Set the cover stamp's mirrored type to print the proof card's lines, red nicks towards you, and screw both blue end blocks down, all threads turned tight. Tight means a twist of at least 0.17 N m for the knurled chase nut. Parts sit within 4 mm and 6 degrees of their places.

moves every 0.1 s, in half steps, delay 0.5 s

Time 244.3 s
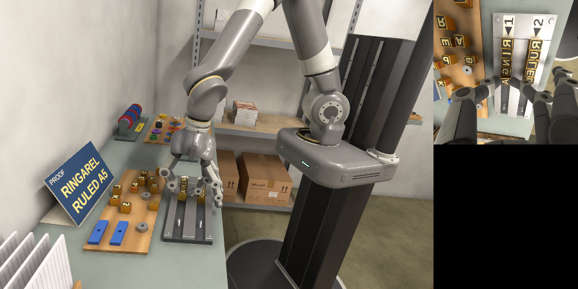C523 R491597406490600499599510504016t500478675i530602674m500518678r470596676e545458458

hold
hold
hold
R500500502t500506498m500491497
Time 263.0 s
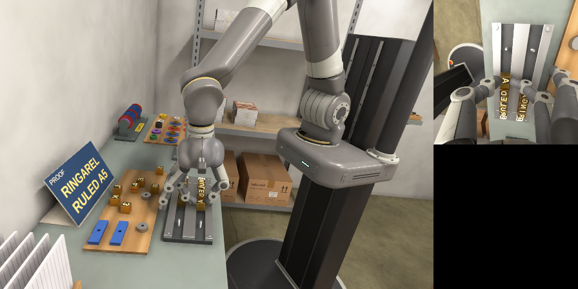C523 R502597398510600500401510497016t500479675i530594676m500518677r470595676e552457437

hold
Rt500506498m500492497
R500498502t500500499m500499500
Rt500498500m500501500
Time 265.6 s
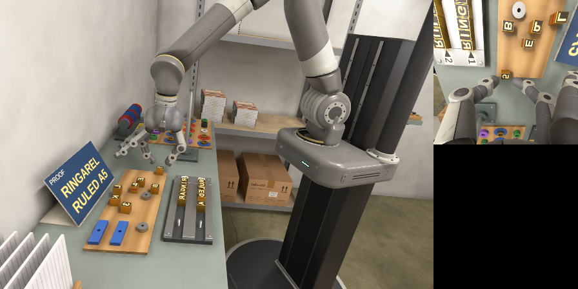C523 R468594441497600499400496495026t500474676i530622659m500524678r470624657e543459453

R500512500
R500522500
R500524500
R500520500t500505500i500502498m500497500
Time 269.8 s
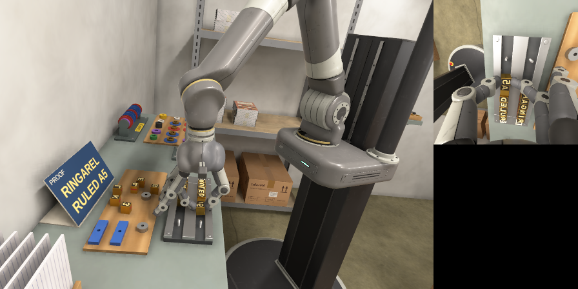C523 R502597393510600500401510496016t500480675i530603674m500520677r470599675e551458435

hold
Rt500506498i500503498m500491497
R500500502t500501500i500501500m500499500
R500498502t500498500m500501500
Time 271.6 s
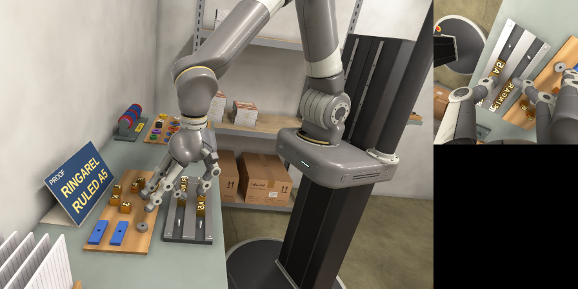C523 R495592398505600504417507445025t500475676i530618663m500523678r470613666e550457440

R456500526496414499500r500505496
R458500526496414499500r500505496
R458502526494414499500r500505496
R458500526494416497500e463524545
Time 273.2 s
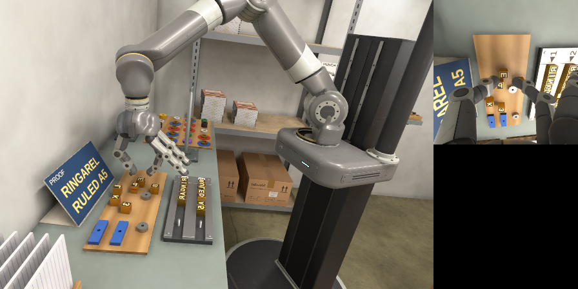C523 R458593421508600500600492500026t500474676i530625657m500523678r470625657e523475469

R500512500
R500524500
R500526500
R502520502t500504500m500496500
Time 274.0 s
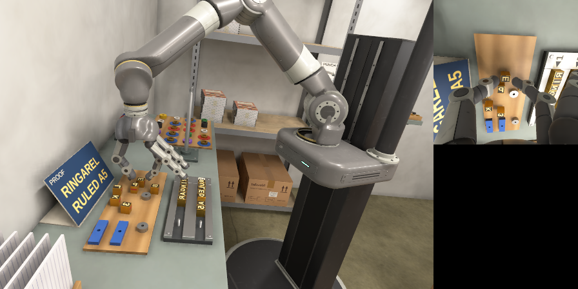C523 R458598421508600500600492503026t500474676i530625657m500523678r470625657e521476469

Rt500510496i500492507m500483493r500493506
R500494500t500511496i500493506r500493506
R500474500t500512496i500492506m500483494r500492506
R502456498i500492506m500483493r500492506
R511458492t500512495i500492505m500482493r500492506
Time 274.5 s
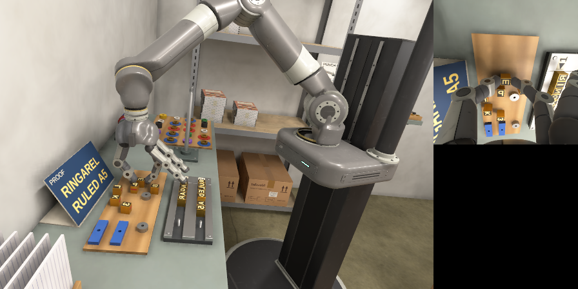C523 R458600421508600500600492503019t500478676i530625657m500520678r470625657e520477469

R525470482502500502500t500512496i500492505m500483493r500492505
R548484465501500506500i500492505r500492505
R571494448499498508500t500511496i500492505
R584500440498498510500r500494503
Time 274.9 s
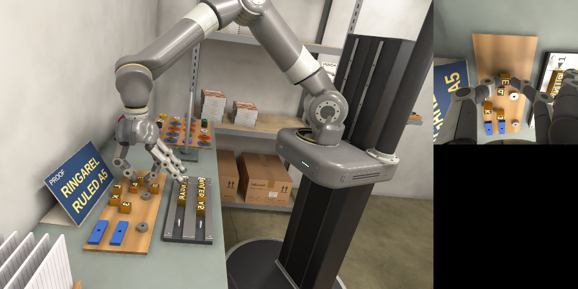C523 R458598421508600500600492503017t500478676i530616664m500518677r470616664e521476469

R586500438500500510500
R582498440500500510500
R575500445499498508500m500484494r500496502
R555506460499498504500
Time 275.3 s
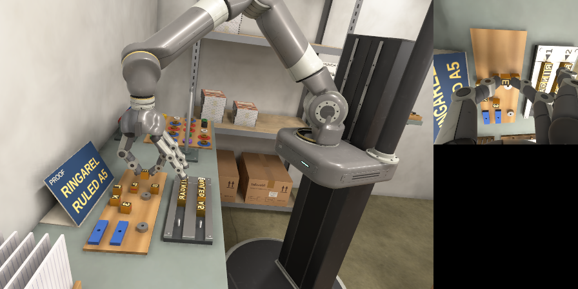C523 R464591416505600500600495503016t500479676i530606671m500518678r470606671e527470468

R534512477500500502500r500496502
R514520490
R505524497
R500516500
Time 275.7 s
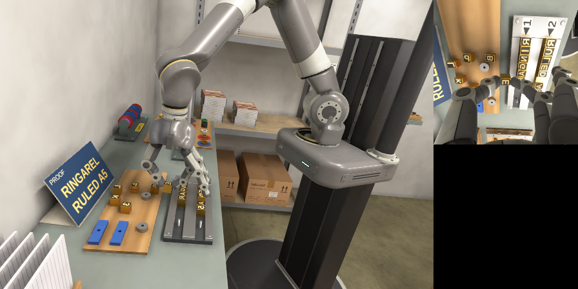C523 R482591403497600500600503503016t500479676i530600674m500518678r470600674e538462461

R500506502
R500500502
hold
hold
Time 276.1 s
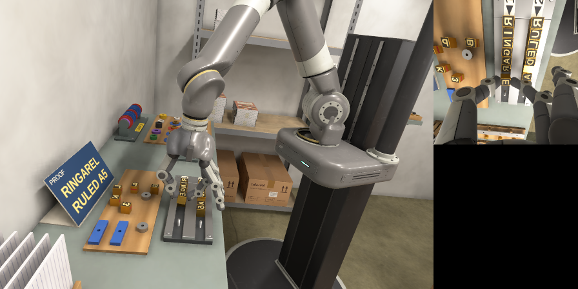C523 R491594397494600500600506503016t500479676i530600674m500519678r470596676e540460457

R500504502
R502508502
R504508503
R504502503500500502500
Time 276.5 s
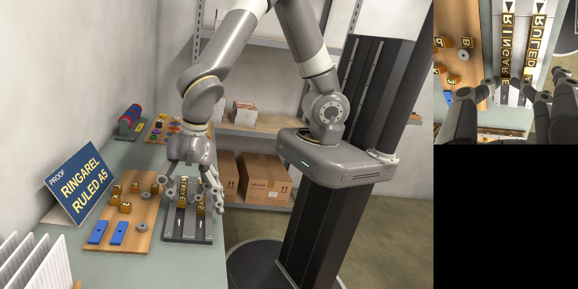C523 R491596397495600500600506504016t500479676i530600674m500519678r470596676e539461456

R502502502
R502504500
R500504500
R500504502
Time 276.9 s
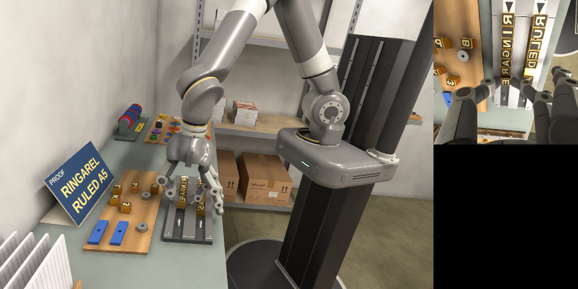C523 R491597397495600500600505504016t500479676i530600674m500519678r470596676e538461456

hold
hold
hold
hold
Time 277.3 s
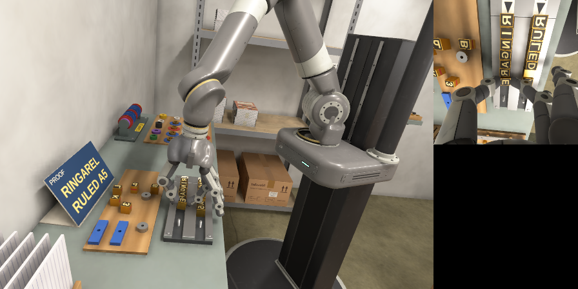C523 R491598398494600499600506503016t500479676i530600674m500518678r470596676e539461456

Rt500505498m500492497
Rt500499500m500499500
R500498502t500499500m500501500
R500494502t500498500m500503500
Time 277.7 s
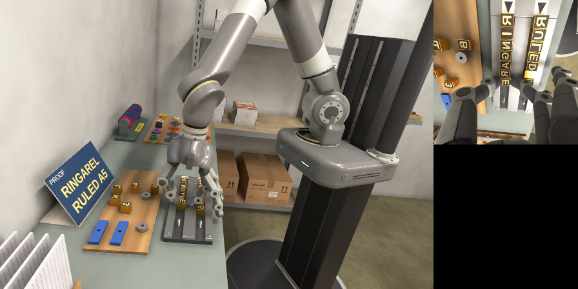C523 R491598398494600499600506503016t500479676i530600674m500518678r470596676e538462456

R500484500t500498500m500503500
R498474502t500498500
R479472505500500498500i500507496r500508496
R456476509501498496500t500499500i500514491m500501500r500517490
R427486517501496494500i500518488m500501500r500520487
R404496522501496494500t500499500i500515488r500516489
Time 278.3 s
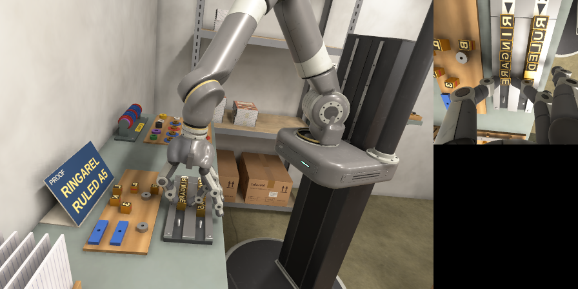C523 R491598398494600499600506504021t500477676i530600674m500521678r470596676e539461456

R393502524499496494500i500510491r500513490
R391502524499496494500i500506494
R393500524501496494500i500504497r500505496
R397502523501496496500
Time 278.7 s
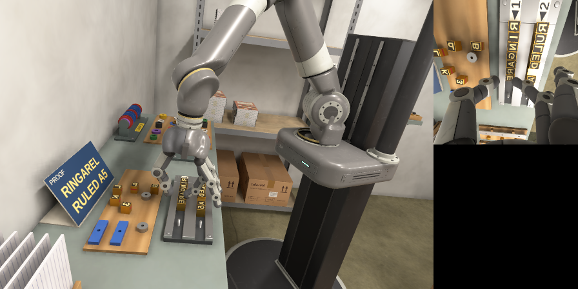C523 R487592399495600500600505504024t500475676i530607671m500523678r470604672e539461458

R418510518500496498500i500501499r500501499
R446514512500498498500
R473510504
R492506501r500501499
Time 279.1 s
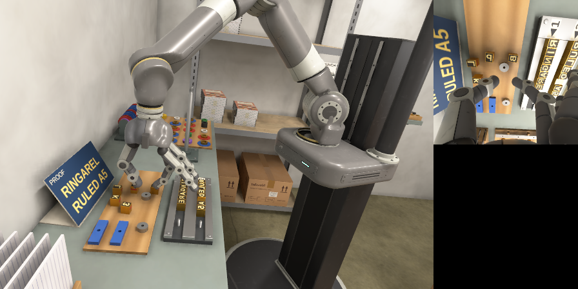C523 R464592404501600499600499508026t500474676i530622659m500523678r470622659e526471462

hold
hold
hold
R502512500
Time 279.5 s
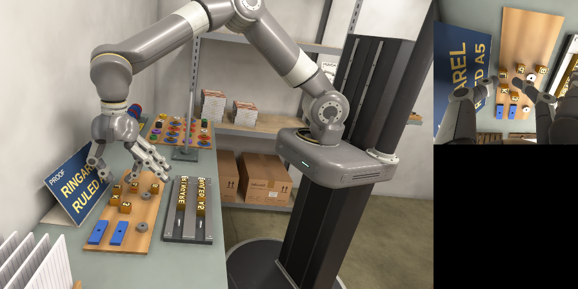C523 R446593408505600500599495510026t500474676i530624657m500523678r470624658e515483461

R502524500
R502526500
R502518500t500504500m500496500
R500510500t500505500m500495500
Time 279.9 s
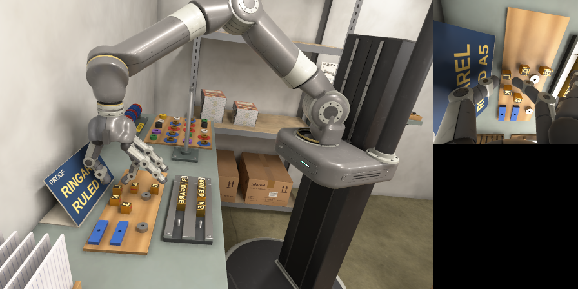C523 R445594408504600500599496510026t500474676i530624657m500523678r470625657e515484461

R500506500t500505500m500495500
Rt500501499i500499501m500497499r500499501
Rt500505498i500498503m500491496r500495504
R500498500t500509496i500495505m500485493r500493506
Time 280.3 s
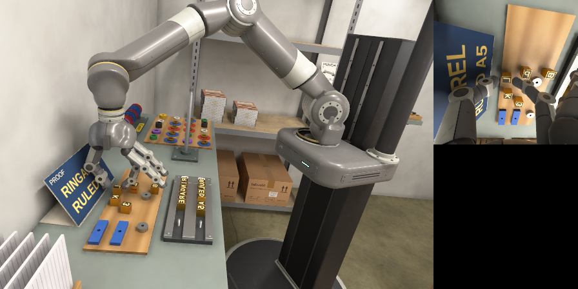C523 R445598408504600500599496510026t500474676i530624657m500523678r470625657e513485461

R500492500t500511496i500493506m500484493r500492506
R500474500t500512496i500492506m500483494r500492506
R504458499i500492506r500492506
R521458493502500502500i500492506r500492505
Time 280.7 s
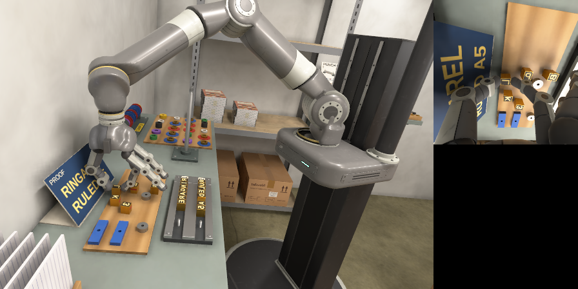C523 R445600408504600500599496510019t500478676i530624657m500520678r470625657e513486461

R545470485501502504500i500492505r500492505e531462507
R573484473499504506500i500492505m500483493r500492505
R596494468499504508500i500492505r500492505
R605498464499504508500i500492505r500492504
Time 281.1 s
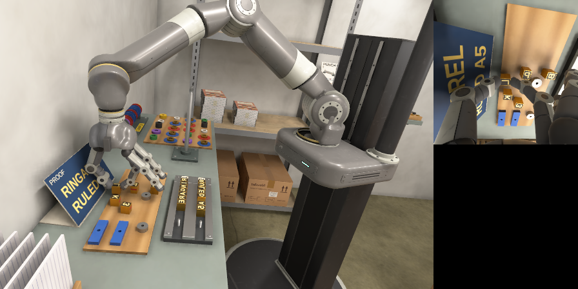C523 R445598408504600500599496510017t500478675i530617663m500518677r470616664e514485461

R605498464499504508500i500492504r500492504
R602500465501504508500
R600500467501504506500
R583506472499502504500i500497501r500498501
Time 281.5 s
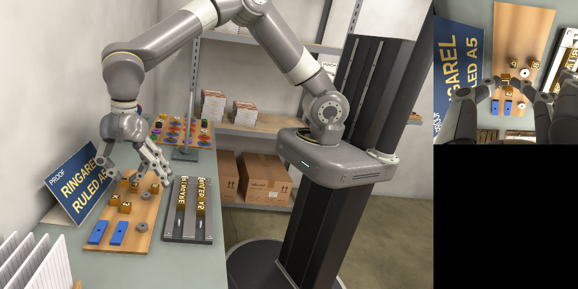C523 R455591405501600500600499509016t500479675i530607670m500518677r470606670e521476462

R558512481499502504500
R528520490
R509524497
R498516500
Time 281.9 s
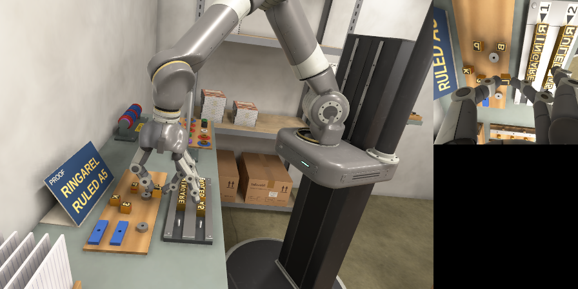C523 R478591397493600500600507505016t500479675i530598675m500518677r470597675e534464458

R498506500
R500500500
hold
hold
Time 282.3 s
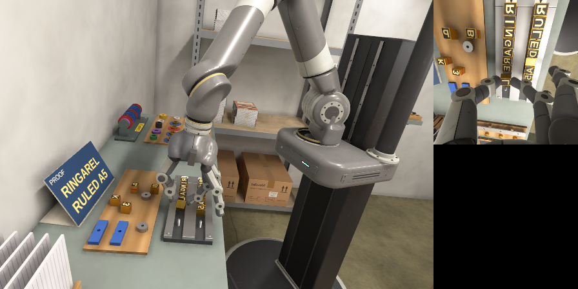C523 R491594392490599500599510504016t500479675i530595676m500518677r470595676e541460454

R500504502
R502508502
R504506503
R506502503
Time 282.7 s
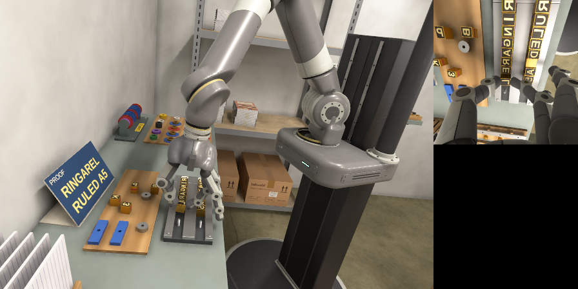C523 R491596392490600500599510504016t500479675i530595676m500518677r470595676e539461454

R504502503
R500504502
R500504500
R500504500
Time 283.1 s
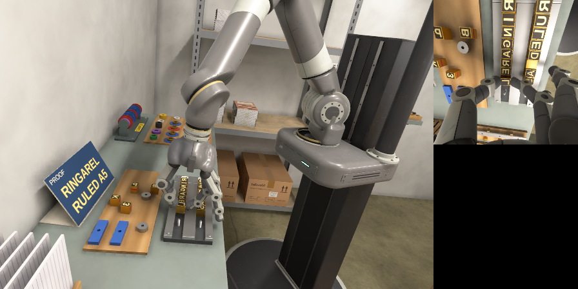C523 R491597393490600500599510504016t500479675i530595676m500518677r470595676e539461454

hold
hold
hold
R500500502t500506498m500491497
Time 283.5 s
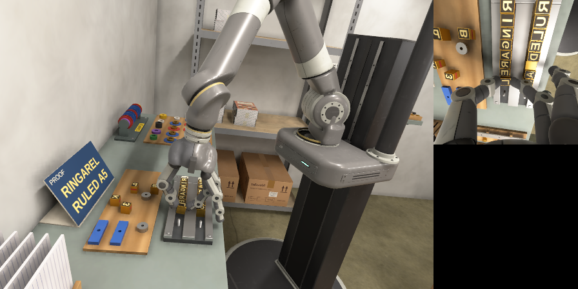C523 R492598393490600500599510504016t500479675i530595676m500518677r470595676e539461453

Rt500501500m500499500
R502498502t500498500m500501500
R502494502t500497500m500503500
R500484500
R496474497
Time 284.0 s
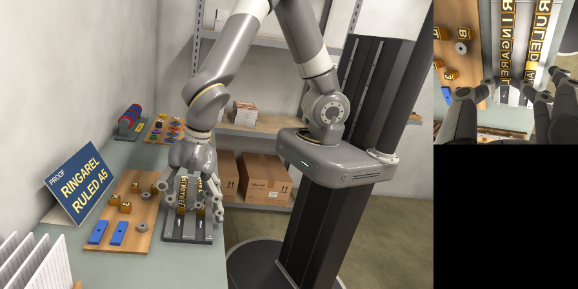C523 R492598393490600500599510504016t500479675i530595676m500518677r470595676e538462453

R478472488500498498500i500508496m500502500r500508496
R455476477t500499500i500516491r500518490
R427488462499500496500i500517490r500520488
R410496452499500494500i500516490m500501500r500518488
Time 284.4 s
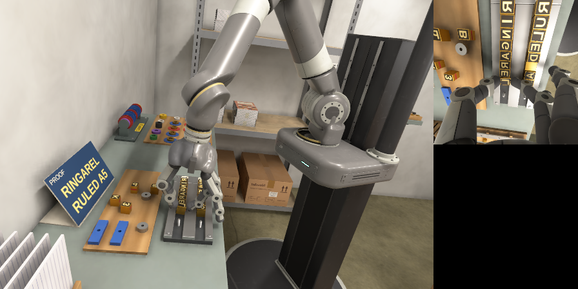C523 R492598394490600500599510504021t500476676i530595676m500520678r470595676e539461454

R403500449501498494500i500512492r500512491
R403502447501498494500i500510492r500508494
R405500447501500494500i500507494r500504496
R407502449499500496500r500502498
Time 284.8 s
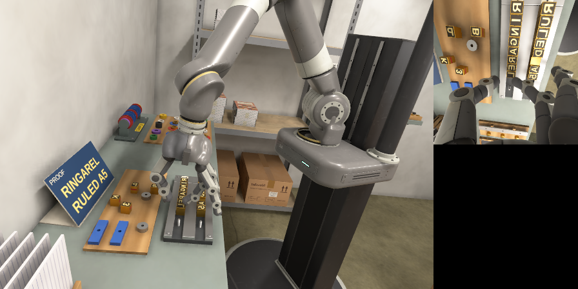C523 R487592391491600500600509504024t500475676i530602672m500523678r470603672e538462454

R422508458498500498500r500502498
R444514471r500503497
R470510485500500502500r500505496
R491504495
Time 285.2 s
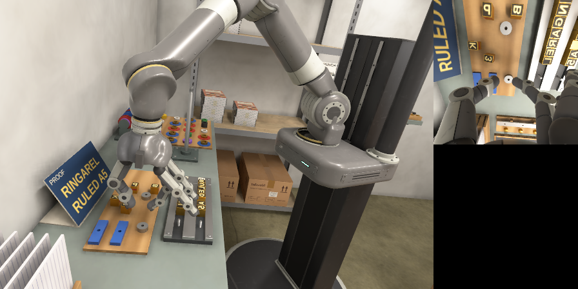C523 R466592380497600500600503505026t500475676i530620661m500523678r470622659e522476448

hold
Rr500501499
hold
hold
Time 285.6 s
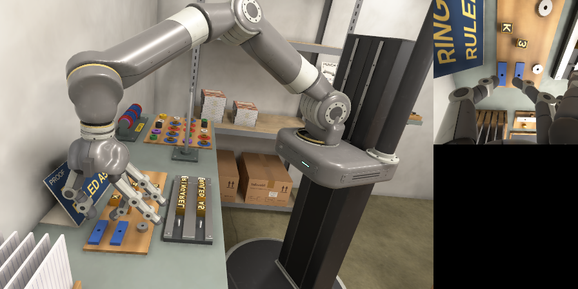C523 R449594370501600500600499505026t500475676i530624657m500524678r470621660e513491438

R500518500
R500534500
R500536500
R500526502t500504500m500496500
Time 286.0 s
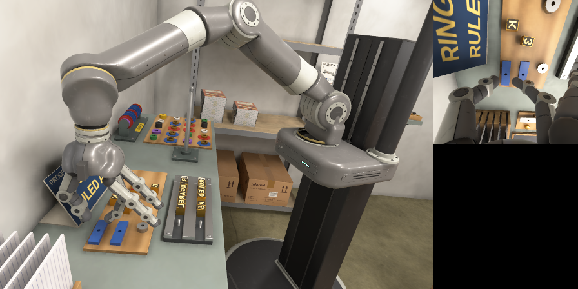C523 R448594370500600500600500505026t500475676i530624657m500524678r470625657e512492437

R502514502m500495500
R500506500t500501500m500499500
Rt500504499i500498502m500494498r500497503
Rt500501500i500501500m500498500r500499500
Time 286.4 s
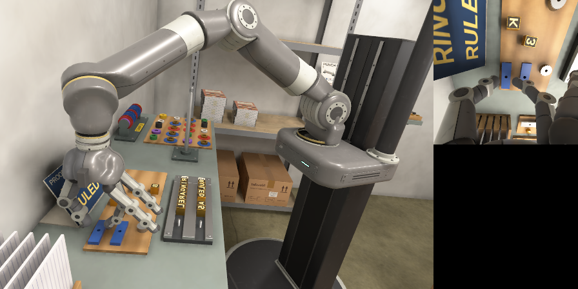C523 R448599370500600500600500505026t500475676i530624657m500524678r470625657e511494437

R500498490t500504499i500497502m500494498r500498502
R501498478i500495504m500494498r500496503
R503502470t500504499i500494505r500497503
R501502468i500498502r500496503
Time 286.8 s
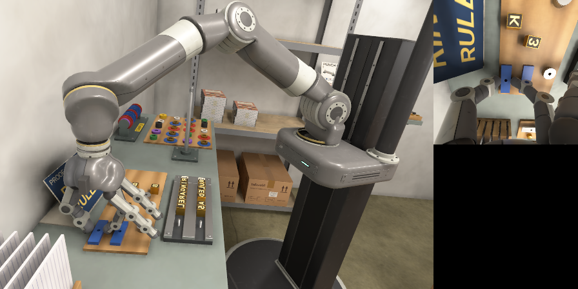C523 R448602370500600500600500505020t500477676i530624657m500520678r470625657e510495437

R503502470t500503499r500494505
R502502474i500501500m500498500r500496503
R502500484t500501500m500499500r500501500
Rt500499500m500501500r500503497
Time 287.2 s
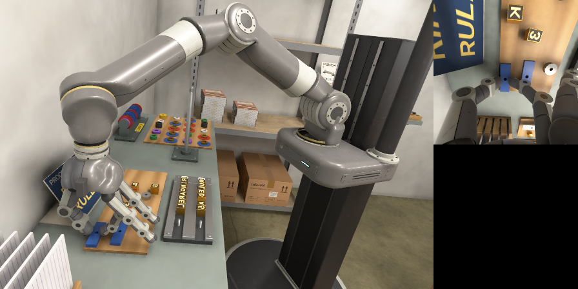C523 R448602367500600500600500505012t500480675i530617664m500515676r470620661e510496435

R500500498t500497500m500502500
R499500494500500498500t500496500m500504500
R501498482501500496500t500496500
R500496472499500494500i500504497m500504500r500503498
